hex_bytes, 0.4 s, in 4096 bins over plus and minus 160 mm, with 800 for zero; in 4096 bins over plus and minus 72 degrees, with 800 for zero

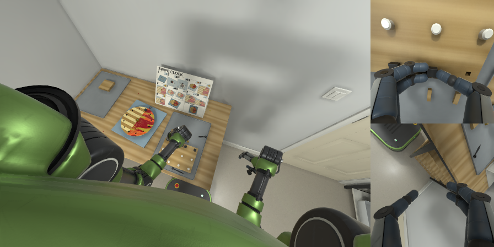R 357 851 182, -25 91 35, -52 -42 74, 56, tips 0 -37 145, 12 36 147, -12 36 147. L -65 958 332, 5 100 -2, -94 6 34, 13, tips 0 15 128, 12 -15 130, -12 -15 131. Base. Camera 1828, 0 89 46, 100 0 0

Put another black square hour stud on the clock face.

8008008008008008008EC8008008008008008008008008008018016D2800800800FFF800800800800800800800800800800800800
